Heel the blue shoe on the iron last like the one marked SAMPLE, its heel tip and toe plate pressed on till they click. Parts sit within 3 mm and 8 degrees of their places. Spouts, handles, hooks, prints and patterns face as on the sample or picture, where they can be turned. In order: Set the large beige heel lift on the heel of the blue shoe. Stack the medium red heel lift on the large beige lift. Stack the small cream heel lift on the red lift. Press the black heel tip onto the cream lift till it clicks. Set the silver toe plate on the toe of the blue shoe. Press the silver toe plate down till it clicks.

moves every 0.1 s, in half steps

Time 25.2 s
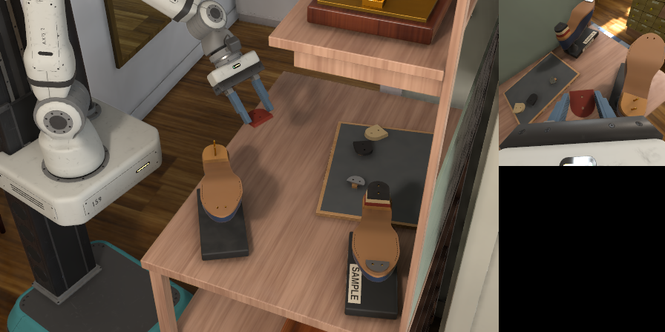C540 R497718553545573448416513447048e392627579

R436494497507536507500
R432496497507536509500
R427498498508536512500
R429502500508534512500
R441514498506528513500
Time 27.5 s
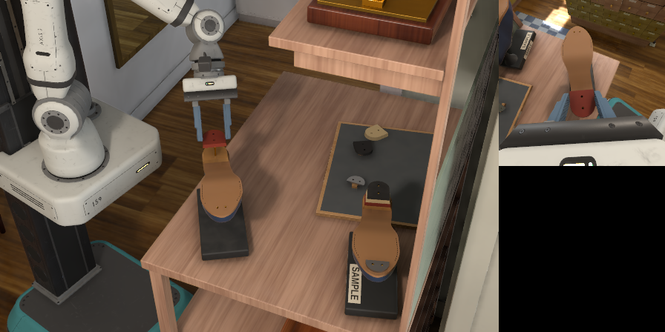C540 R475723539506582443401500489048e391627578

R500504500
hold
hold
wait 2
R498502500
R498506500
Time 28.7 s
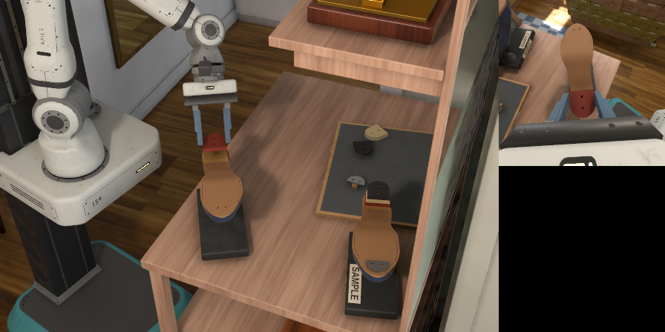C540 R475725539506582443401500489048e393627578

R500510500
R500510500
R500508500
R500508500
R500510500
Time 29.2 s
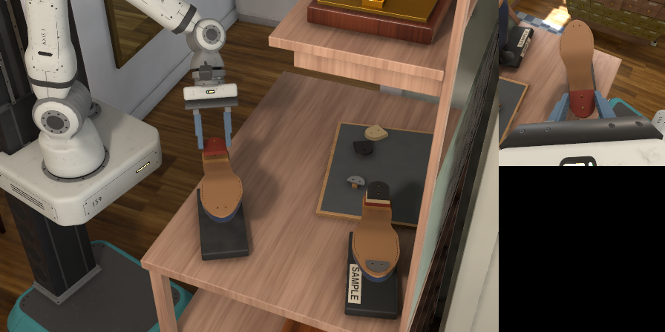C540 R475728539506582443401500489048e394627577

R500510500
R500510500
R500508500
R500508500
R500506500
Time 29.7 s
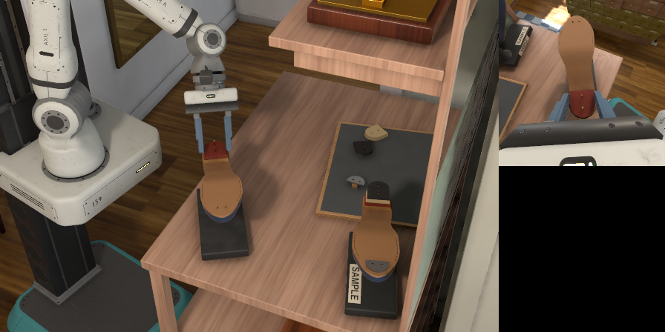C540 R475731539506582443401500489048e396628577

R498504500
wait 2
R500502500500500500514
R500498500
R500492500
R500484500
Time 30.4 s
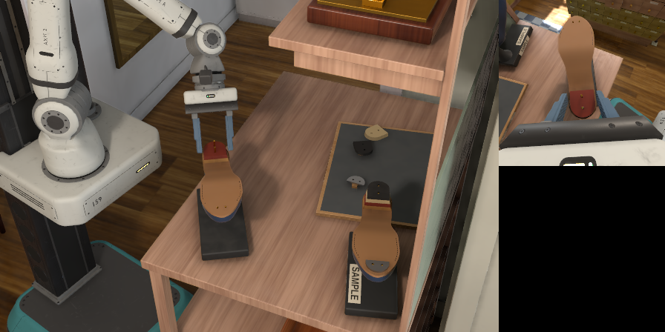C540 R475731539506582443401500489055e396628577

R506466501500498498500
R517452505499494494500
R544454513496484487500
R571466522494474485500
R585484526494466489500
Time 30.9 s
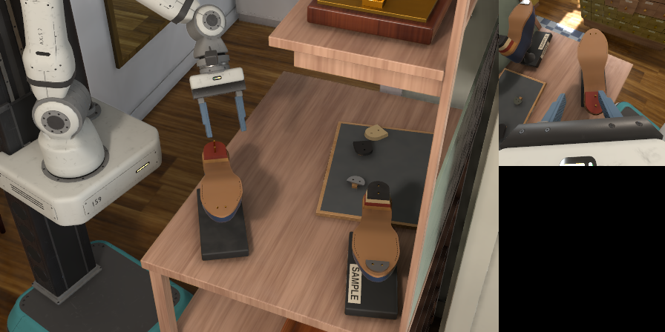C540 R484720542519579442403507478062e392627578

R586496529493464491503
R583504528493464493500
R579508527493462493500
R575510525493462493500
R573512524495464495500
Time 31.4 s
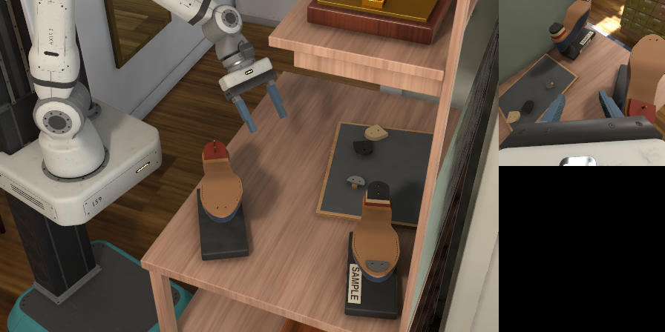C540 R504721549541574447415511448065e401628578

R573512526495464495500
R571512526495462495500
R566512527495462495500
R564514527495462495500
R564514529494462497500
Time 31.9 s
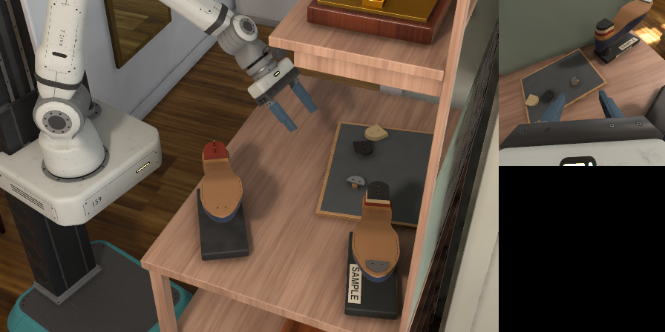C540 R525724557562569463441510420065e412631578

R562512531496462497500
R561512533496462497500
R561512533496462497500
R559516534496464497500
R557516536496464497500
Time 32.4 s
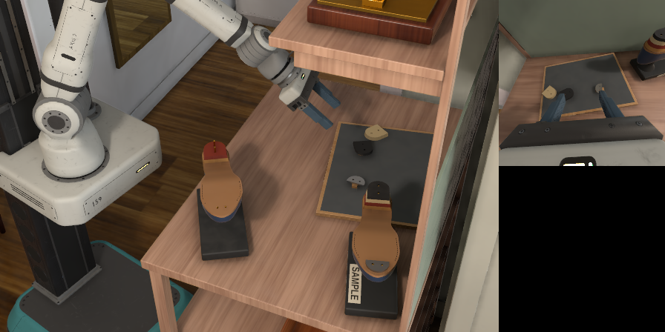C540 R540728565572567482470507405065e423635577

R557514538496462497500
R556514540496462497500
R556516544496464499500
R553518545496462499500
R553520547496462499500
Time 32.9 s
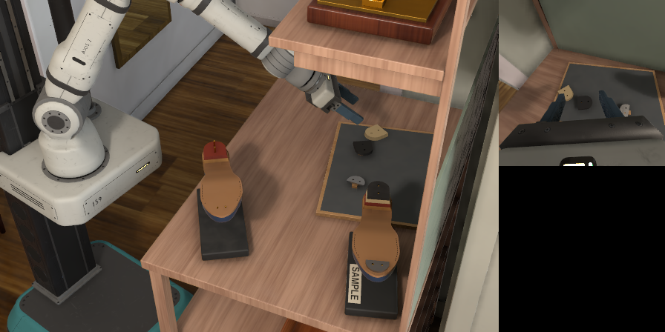C540 R556734578575566508508503400065e436642576

R553522549496464499500
R554530554496464499500
R552540553496464501500
R545556546495466503500
R535566536497470506500
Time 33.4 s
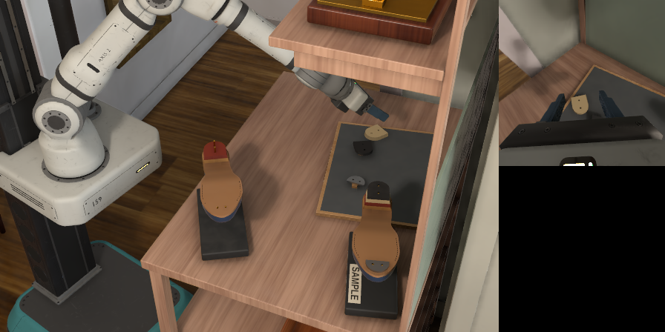C540 R570744591567568529541499409065e452654576

R519562521497480506500
R507548507499488504500
R500528502
R498516500
R498506500
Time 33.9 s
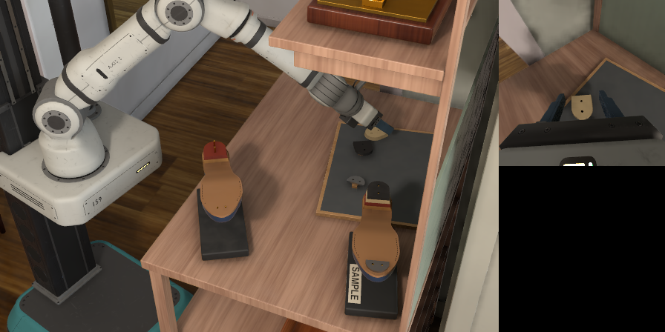C540 R572756594561570536551500414065e460662575

hold
hold
R500500500
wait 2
R498506500
R496512499
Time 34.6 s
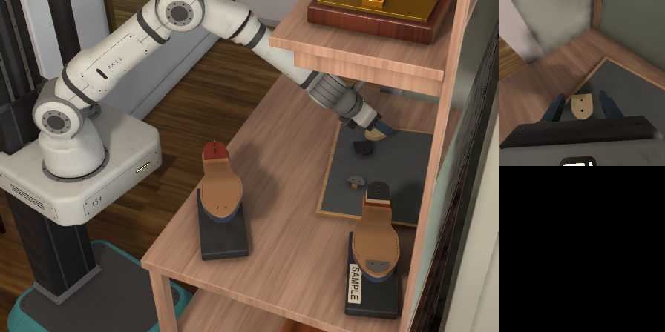C540 R572757594561570536550500414065e460662575

R496516499
R496518499
R498514502
R500508502
hold
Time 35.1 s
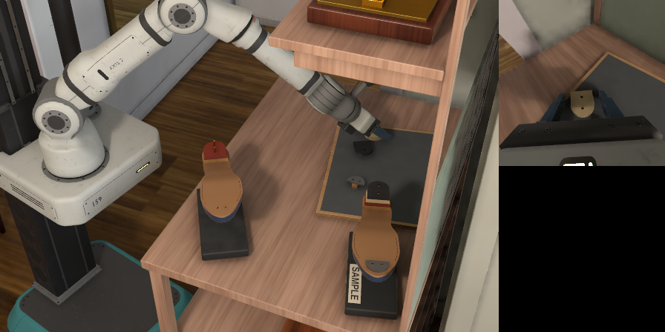C540 R572761594561570536550500414065e461663575

hold
R500498500500500500460
R500498500500500500460
R500498500500500500460
R500500500500500500460
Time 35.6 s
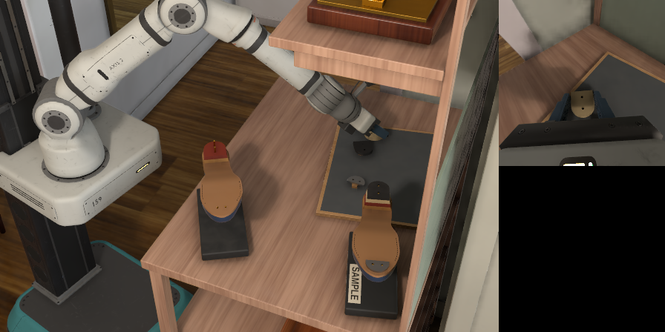C540 R572760594561570536550500414045e461663575

R500500500500500500460
R500500500500500500490
R498500500500500500490
R498500500500500500490
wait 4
R500494500
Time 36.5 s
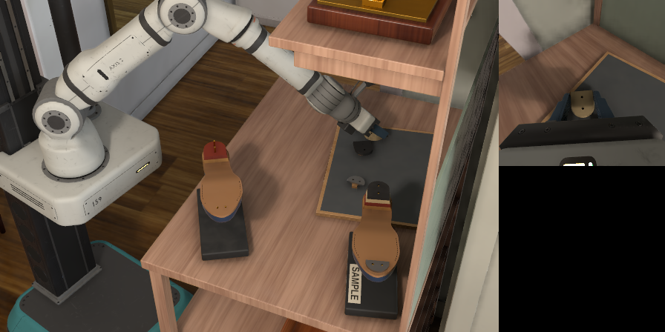C540 R571761594561570536550500414044e461663575

R498484500
R488466496500504500500
R475452490500510500500
R453446480502520502500
R434452473501532504500
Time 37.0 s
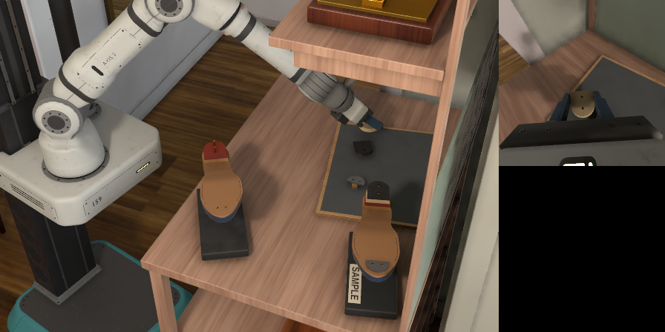C540 R568753593563570533546500411044e453655576

R428460470502538502500
R432470472502538502500
R436478471502538502500
R440478472502538502500
R439480474502538502500
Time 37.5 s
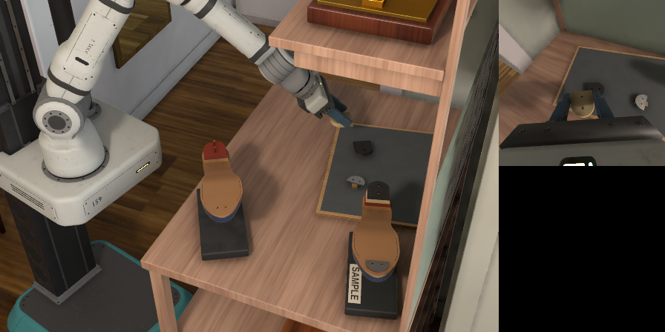C540 R550743584569571511512503401044e435641578

R441484474500538502500
R443484474500538500500
R443484476500538500500
R443484476500538500500
R445484475500538500500
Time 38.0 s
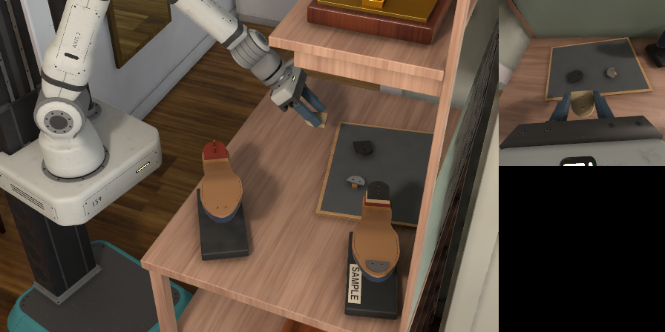C540 R533737577568572484473504404044e422635581

R445484475500538500500
R445484477498538500500
R443482476498538500500
R443482476500538500500
R443482476500538500500
